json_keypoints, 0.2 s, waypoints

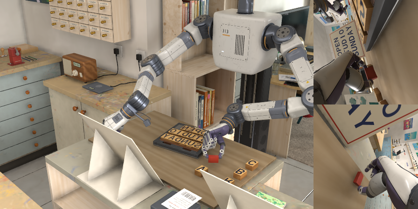R 714 -242 46, -2 -52 -85, 100 -3 0, 31, tips 15 15 124, 15 78 125, 7 44 74, -10 41 66, -21 39 60. L 533 194 53, 66 55 -52, -64 77 1, 23, tips 16 -21 124, 15 -71 125, 7 -45 64, -10 -43 56, -22 -42 51. Base. Camera 1596 930 825, -65 -65 -39, -70 72 -2
{"right": {"points": [716.7, -179.5, 149.0, 689.1, -240.9, 46.5, 739.9, -242.7, 46.4], "thumb": [14.7, 15.2, 124.4], "index": [14.7, 78.0, 125.5], "middle": [6.5, 44.0, 74.0], "ring": [-9.7, 40.6, 66.4], "little": [-21.0, 38.7, 60.0]}, "left": {"points": [454.4, 128.2, 115.2, 519.4, 210.4, 53.1, 546.6, 177.7, 52.8], "thumb": [15.6, -20.6, 124.0], "index": [14.7, -71.5, 125.2], "middle": [6.6, -44.8, 63.6], "ring": [-9.8, -43.2, 55.9], "little": [-22.1, -41.9, 51.0]}, "base": [0.0, 0.0, 0.000]}

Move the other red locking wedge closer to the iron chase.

{"right": {"points": [716.9, -179.5, 132.3, 690.0, -240.9, 29.7, 739.5, -242.6, 29.6], "thumb": [14.7, 17.7, 124.4], "index": [14.7, 75.6, 125.5], "middle": [6.5, 43.9, 73.6], "ring": [-9.7, 40.7, 65.8], "little": [-20.8, 38.6, 60.1]}, "left": {"points": [454.3, 127.9, 103.7, 524.2, 204.1, 41.4, 541.6, 183.1, 41.2], "thumb": [15.1, -26.1, 123.0], "index": [15.4, -65.2, 124.2], "middle": [6.6, -44.8, 63.1], "ring": [-10.2, -42.9, 55.6], "little": [-21.5, -41.2, 51.3]}, "base": [0.0, -0.1, 0.000]}
